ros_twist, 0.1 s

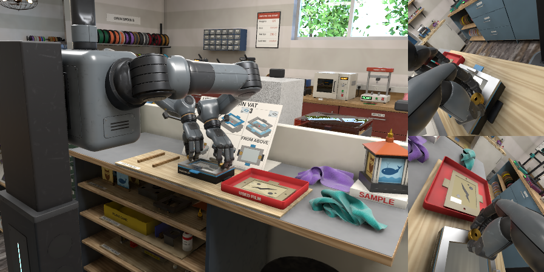R 512 -137 68, -1 1 -100, -37 -93 0, 19, tips 16 30 123, 25 66 124, 6 65 124, -13 40 62. L 506 20 67, 0 0 -100, 43 90 0, 18, tips 17 -29 123, 25 -65 125, 6 -63 124, -13 -41 63. Base. Camera -472 -839 473, 75 61 -24, 63 -77 2

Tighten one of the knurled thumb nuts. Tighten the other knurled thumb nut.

right_twist: {linear: {x: 0.004, y: -0.001, z: 0.000}, angular: {x: -0.01, y: 0.05, z: -2.07}}
right_gripper: {position: 0.004}
right_thumb: {thumb_x: 0.000, thumb_y: 0.000, thumb_z: 0.000}
right_index: {index_x: 0.000, index_y: 0.000, index_z: 0.000}
right_middle: {middle_x: 0.000, middle_y: 0.000, middle_z: 0.000}
right_ring: {ring_x: 0.000, ring_y: 0.000, ring_z: -0.019}
left_twist: {linear: {x: 0.000, y: 0.000, z: 0.000}, angular: {x: 0.02, y: 0.01, z: -2.09}}
left_gripper: {position: 0.004}
left_thumb: {thumb_x: 0.005, thumb_y: -0.013, thumb_z: -0.001}
left_index: {index_x: -0.001, index_y: 0.012, index_z: -0.005}
left_middle: {middle_x: 0.000, middle_y: 0.000, middle_z: 0.000}
left_ring: {ring_x: 0.000, ring_y: 0.000, ring_z: -0.016}
cmd_vel: {linear: {x: 0.000, y: 0.000}, angular: {z: 0.00}}
